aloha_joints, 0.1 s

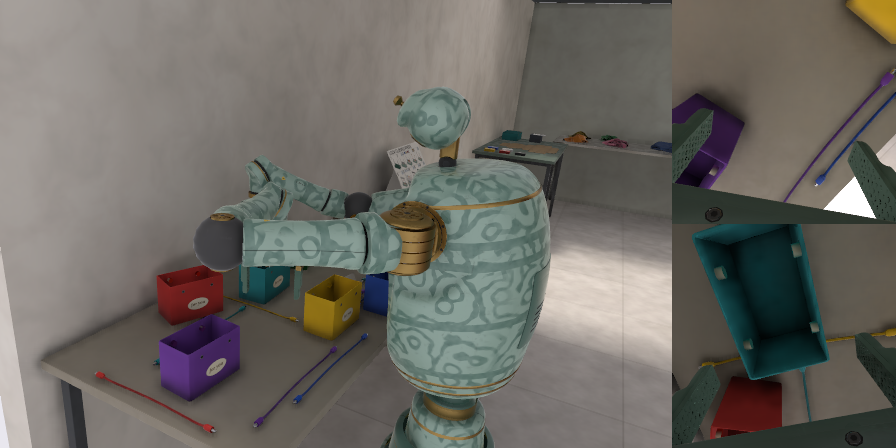R joints 76 -6 -34 53 151 150 -120, 605 -57 169, -1 0 -100, -100 -3 1, 110. L joints 100 46 -93 123 -124 107 -28, 403 174 170, 0 0 -100, -94 -33 0, 110. Torso joints 303. Base. Camera -208 1049 688, 44 -84 -31, -88 -48 6
[1.752, 0.806, -1.628, 2.153, -2.161, 1.860, -0.480, 1.00, 1.324, -0.099, -0.589, 0.917, 2.627, 2.615, -2.101, 1.00, 0.303, 0.000, 0.000, 0.000]

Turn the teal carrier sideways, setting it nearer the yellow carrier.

[1.749, 0.806, -1.628, 2.151, -2.161, 1.857, -0.481, 1.00, 1.324, -0.130, -0.540, 0.882, 2.582, 2.583, -2.109, 1.00, 0.304, 0.000, 0.000, 0.000]
